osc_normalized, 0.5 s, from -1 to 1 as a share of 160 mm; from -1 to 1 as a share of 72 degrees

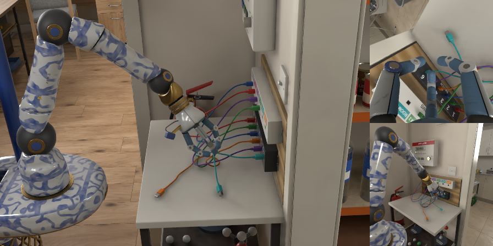R 573 3 1007, 56 -27 -79, -17 89 -42, 27, tips 0 -21 146, 18 11 146, -18 11 146. Base. Camera 553 -1216 1763, -4 88 -48, 100 1 -6

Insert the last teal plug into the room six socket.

[-0.103, -0.020, -0.426, 0.132, -0.062, -0.218, 0.62, 0.000, 0.000, 0.000, 0.000, 0.000, 0.000, 0.000, 0.000, 0.000, 0.000, 0.000, 0.000]
